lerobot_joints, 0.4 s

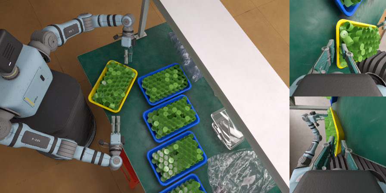R joints 49 -3 34 74 -104 -11, 441 25 46, -31 93 -21, 6 -20 -98, 19. L joints 22 60 83 92 -99 -1, 390 389 73, 18 -54 -82, -11 -84 53, 21. Torso joints 206. Camera 547 -257 1219, 1 37 -93, 95 27 11
{"right_j1.pos": 48.7, "right_j2.pos": -2.6, "right_j3.pos": 33.8, "right_j4.pos": 73.9, "right_j5.pos": -104.0, "right_j6.pos": -10.8, "right_grip.pos": 16, "left_j1.pos": 22.3, "left_j2.pos": 59.9, "left_j3.pos": 83.2, "left_j4.pos": 92.2, "left_j5.pos": -98.7, "left_j6.pos": -1.0, "left_grip.pos": 18, "t1.pos": 205.8}

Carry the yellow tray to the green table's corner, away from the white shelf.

{"right_j1.pos": 47.3, "right_j2.pos": -3.9, "right_j3.pos": 35.6, "right_j4.pos": 73.2, "right_j5.pos": -103.1, "right_j6.pos": -10.1, "right_grip.pos": 16, "left_j1.pos": 21.3, "left_j2.pos": 58.4, "left_j3.pos": 83.9, "left_j4.pos": 90.9, "left_j5.pos": -97.7, "left_j6.pos": -0.9, "left_grip.pos": 18, "t1.pos": 205.8}
